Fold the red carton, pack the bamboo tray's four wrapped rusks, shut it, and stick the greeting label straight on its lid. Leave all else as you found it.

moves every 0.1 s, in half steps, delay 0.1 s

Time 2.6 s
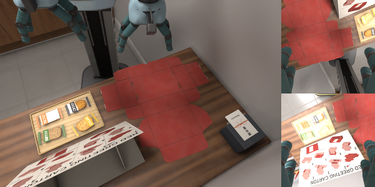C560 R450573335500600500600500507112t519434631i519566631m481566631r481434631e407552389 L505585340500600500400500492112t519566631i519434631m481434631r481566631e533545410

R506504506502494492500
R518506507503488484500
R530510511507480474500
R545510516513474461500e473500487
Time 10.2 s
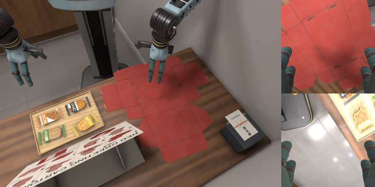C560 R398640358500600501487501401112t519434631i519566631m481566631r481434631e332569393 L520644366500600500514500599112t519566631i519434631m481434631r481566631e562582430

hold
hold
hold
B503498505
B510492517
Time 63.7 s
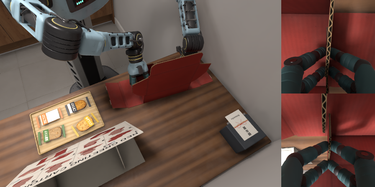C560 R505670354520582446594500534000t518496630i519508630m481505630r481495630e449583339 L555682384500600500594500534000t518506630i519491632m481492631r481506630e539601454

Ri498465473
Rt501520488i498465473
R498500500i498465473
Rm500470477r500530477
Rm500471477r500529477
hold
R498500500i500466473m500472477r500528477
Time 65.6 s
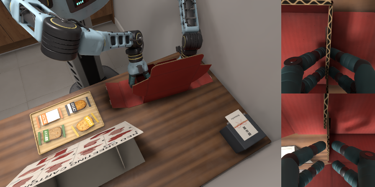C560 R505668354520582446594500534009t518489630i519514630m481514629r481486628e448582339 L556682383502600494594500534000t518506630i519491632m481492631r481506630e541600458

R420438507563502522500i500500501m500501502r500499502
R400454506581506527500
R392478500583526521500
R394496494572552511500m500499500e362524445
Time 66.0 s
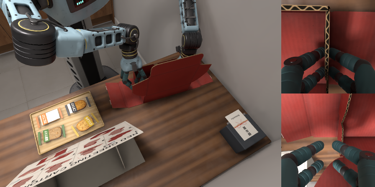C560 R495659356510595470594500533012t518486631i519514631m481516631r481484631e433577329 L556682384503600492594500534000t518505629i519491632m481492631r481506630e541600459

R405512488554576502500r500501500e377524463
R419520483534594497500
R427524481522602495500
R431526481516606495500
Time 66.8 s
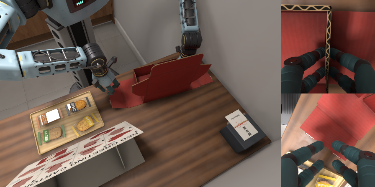C560 R468664351510599507581496442012t518486631i519514631m481515631r481486631e395585320 L556682383503600492594500534000t518505629i519491632m481492631r481506630e541600459

R449520484510584498500
R460516488508566498500
R474510493504542500500
R486506499502522500500
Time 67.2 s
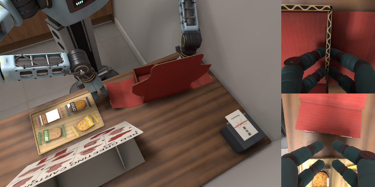C560 R459668348516599507540500408012t518486631i519514631m481514631r481486631e381589323 L556682383503600492594500534000t518505629i519491632m481492631r481506630e541600459

R496502500
hold
hold
hold
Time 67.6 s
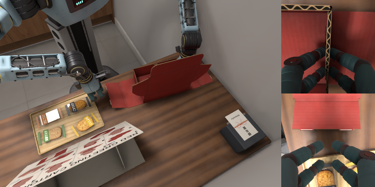C560 R458669347516598506534500406012t518486631i519514631m481514631r481486631e380589323 L556682383503600492594500534000t518505629i519491632m481492631r481506630e541600459

hold
hold
R498498504
R498496506
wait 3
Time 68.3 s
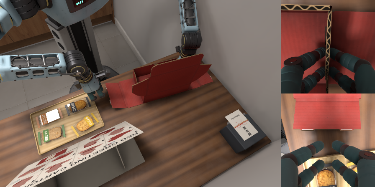C560 R457668348516598506534500406012t518486631i519514631m481514631r481486631e380589323 L556682383503600492594500534000t518505629i519491632m481492631r481506630e541600459

R498514502500500496500 L500506502
R498530502502500494500 L500506500498500498500
R498548504504502490500 L502504500
R500558504504502488500 L502504500496502498500
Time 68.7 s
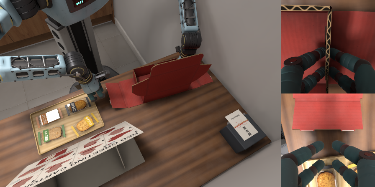C560 R457671348518598507534500406012t518486631i519514631m481514631r481486631e379590323 L556682383503600491594500534000t518505629i519491632m481492631r481506630e541600459

R506560506504502488500
R512554508504500488500
R522538509504500488500 L500504500
R533522513505500486500
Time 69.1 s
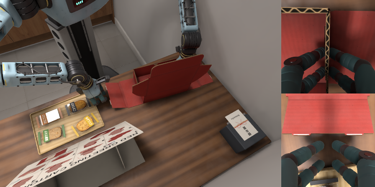C560 R459681349525596509533500406012t518486631i519514631m481514631r481486631e381593323 L556682383504599490594500533000t518505629i519491632m481492631r481506630e541600459

R545506516507500482500
R555496522509500476500
R563488524513500463500
R569484525516500453500i500501500
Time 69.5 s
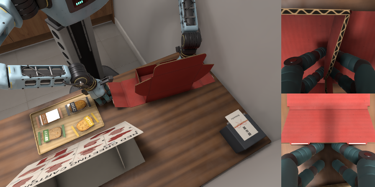C560 R466682351535593513533500406011t518486631i519513631m481514631r481486631e383594322 L556682383504599490594500533000t518506629i519491632m481492631r481506630e541600459

R571478527518500443500
R571474525520500439500
R567468525522500435500i500502500
R565464526522500435500
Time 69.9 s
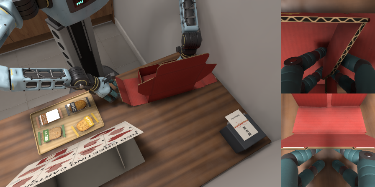C560 R480678356564573522533500406011t518486631i519513631m481514631r481486631e382598323 L557683383504599490594500533000t518506630i519491632m481492631r481507630e541600459

R565462528520500443500
R567464527516500455500
R567464527509500476500i500501501
R567466525502500496500m500499500
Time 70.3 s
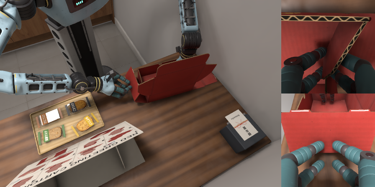C560 R489672359580553528533500406012t518486631i519515630m481514631r481486631e381605325 L556682383504599490594500533000t518506630i519491632m481492631r481507630e541600459

R561470524495500514500t500503499i500495499m500494498r500506498
R555478522491500526500t500506498i500490497m500489496r500510496
R543490516487500535500t500506498i500490496r500510496
R531504513487500537500t500503499i500494498m500495498r500505498
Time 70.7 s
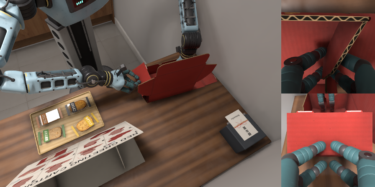C560 R500667363575560526533500406000t518491629i519507628m481507628r481493628e392605322 L557682383504599490594500533000t518506630i519491632m481492631r481507630e541600459

R518514509487500535500t500499500i500500501m500500501r500500501e574474489
R512522506487500533500t500492503i500508503m500507503r500493503
R508524502481500535500t500491504
R506528500475500537500t500491504i500510504
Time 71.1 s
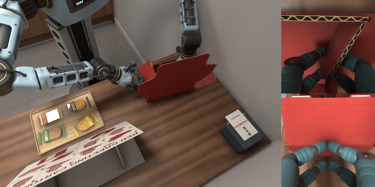C560 R502668364565572523533500406000t519492628i519507628m481510630r481490630e401602321 L556682383504599490594500533000t518506630i519491632m481492631r481507630e541600459

R508534496467502537500t499489505i500511505
R508540492463504537500t499488505i500512504m500502500
R508546490459506538500t498487506i500513505m500501500
R510550488455508540500t498486506i500513505
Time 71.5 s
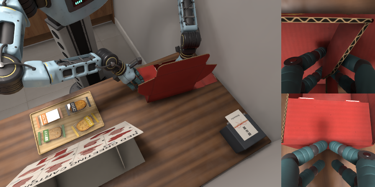C560 R502669364552585510533490406001t520492628i519509629m481514631r481487631e410599321 L556682383504599490594500533000t518506630i519491632m481492631r481507630e541601459

R506504498500500500500t498484507i500513505 L506504498
R506504496508500496500t497482508i500513505
Rt497479508i500512504
Rt497480506i500505501
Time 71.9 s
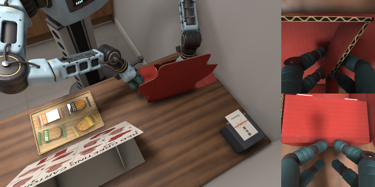C560 R502668363551586506533487406016t519489631i519521634m481514631r481487631e412599321 L557682383504599490594500533000t518506630i519491632m481491631r481506630e541601459

Rt498482504i500495498
Rt498482504i500492498
Ri500493498 L498504500
Rt499482504 L502504500
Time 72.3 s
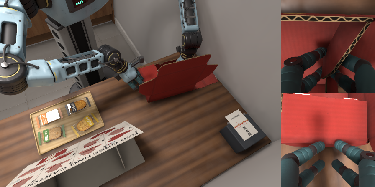C560 R502668362551586506532487406014t517487631i519517632m481514631r481487631e412599321 L557682383504599490594500533000t518506630i519491632m481491631r481507630e541601459

R500512506498498504500i500498499 L510504502
R500514504504498498500t500482504e500498500 L516504501
R502514502516500487500e476510499 L522504501
R502512500523500475500e452518498 L524504501498502500500
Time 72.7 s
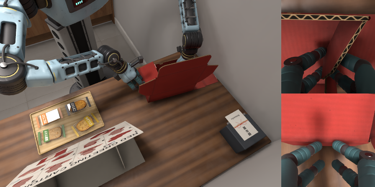C560 R502668362553585509533489406016t517482633i519514631m481514631r481487631e410599321 L558682383504599490595500533000t518506630i519491632m481490631r481505629e541601459

R502510504527500467500t501488502e442526500 L526504501
R504508506527498461500t501490502 L522504503
R506504508526498459500t501493501
R510496510523498461500t502496501
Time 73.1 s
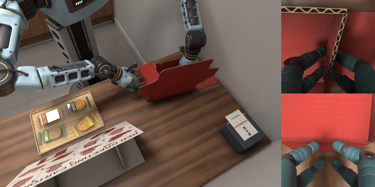C560 R502669362566572519532497405020t516478633i519514631m481514631r481487631e403602321 L561682383503599489595500532000t518505629i519491632m481490631r481504629e541601459

R512492512517500469500t502497500 L506506502
R518488511t502499500
R522488511502500496500t502501500
R526492509496500510500t502501500
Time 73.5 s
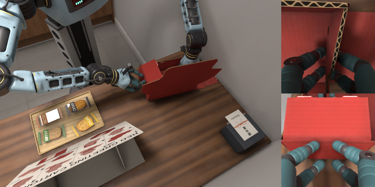C560 R504667364576559526532501405019t518479633i519514631m481514631r481487631e397606322 L562682383504599489595500532000t518505629i519491632m481490631r481505629e541601459

R530502511491500522500t502502500
R528508509491502526500t502502500
R526510511493502520500t502503500
Rt502503500
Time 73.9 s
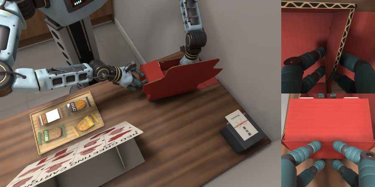C560 R504667364571566524532501405018t518482632i519515631m481514631r481487631e401603321 L561682383504599489595500532000t518505629i519491632m481490631r481505629e541601458

Rt502504500i500498501
Ri500497501
Rt503504500
Rt503505500i500496501
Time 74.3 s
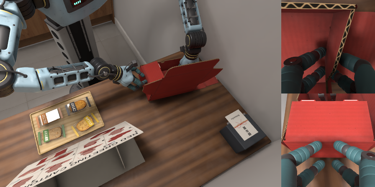C560 R506667364569568524532500405014t519485631i519515631m481514631r481487631e404603321 L561682383504599489595500532000t518505629i519491632m481490631r481505629e541601459

Rt500502500
Rt498500500
Rt498499500
Rm500501501
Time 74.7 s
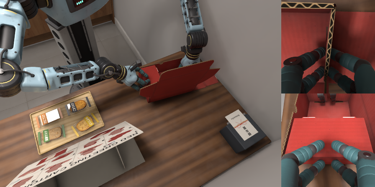C560 R508668365568569523532500405010t519487631i519513631m481513631r481487631e406603321 L562682383504599489595500532000t518505629i519491632m481490631r481504629e541601459

hold
Ri500501500m500502501
hold
hold
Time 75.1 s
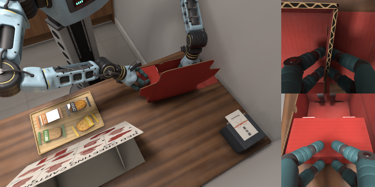C560 R507668365568569523531500405011t519486631i519513631m481513631r481486631e405603321 L562682383503599489595500532000t518505629i519491632m481490631r481504629e541601459

hold
Ri500501500
Rm500502501
hold
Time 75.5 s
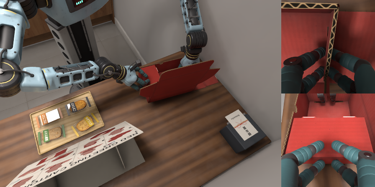C560 R507668365568569523531500405011t519486631i519513631m481513631r481486631e405603321 L562682383503599489595500532000t518505629i519491632m481490631r481504629e541601459

Ri500501500 L500506502502500500500
Rm500503501 L500506500506500502500
R504506502496502506500t500499500 L500508498508502502500
R506514502495502516500i500501500e534488501 L502508498510502504500
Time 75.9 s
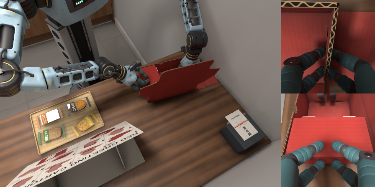C560 R507668365568570522531500405011t519487631i519514631m481514631r481486631e406603321 L562682383503600491595500532000t518505629i519491632m481490631r481504629e541601457

R508522502487500525500e552482502 L502508498510502504500
R510526500479500531500 L502510498510500504500
R508526496471502535500 L502510498508500502500
R506532492467504537500i500502501
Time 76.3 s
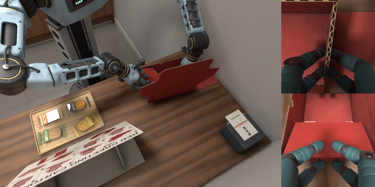C560 R508669365558580515531495405010t520487630i519513630m481514631r481486631e414600322 L562682383501600496595500531000t518505629i519490632m481490631r481504629e539602453

R506540488463506537500t499498501r500499500
R503548482459506538500 L504508498
R503554478455508538500t498496503e593496535
R501562474453512540500t497494504i500504503m500501500e596498540
